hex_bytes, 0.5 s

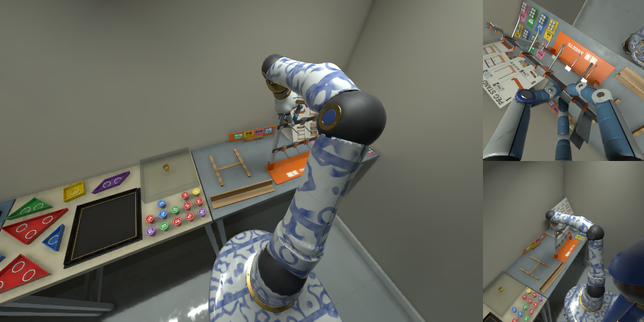R 209 421 605, 44 87 20, -80 49 -36, 11, tips 0 -12 145, 12 7 146, -12 7 146. Base. Head -22 48. Camera 739, 0 74 67, 100 0 0

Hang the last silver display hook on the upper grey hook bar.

81681F83A800800800FFF80080080081B80A80C7DD807814800800800800800
